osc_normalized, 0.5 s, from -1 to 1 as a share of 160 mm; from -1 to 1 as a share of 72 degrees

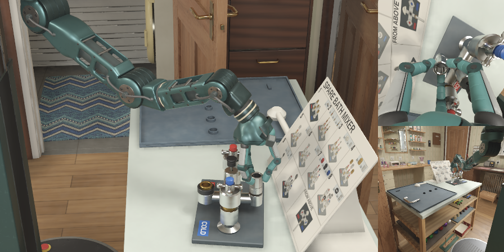R 633 -367 116, 7 -19 -98, -98 17 -10, 25, tips 0 -22 153, 18 10 151, -18 10 152. Base. Camera 468 -1631 956, 0 88 -48, 100 -1 -1

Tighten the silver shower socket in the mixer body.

[0.000, -0.003, 0.002, 0.013, -0.030, -0.151, 0.87, 0.000, -0.015, 0.006, 0.012, 0.008, 0.002, -0.015, 0.004, 0.005, 0.000, 0.000, 0.000]
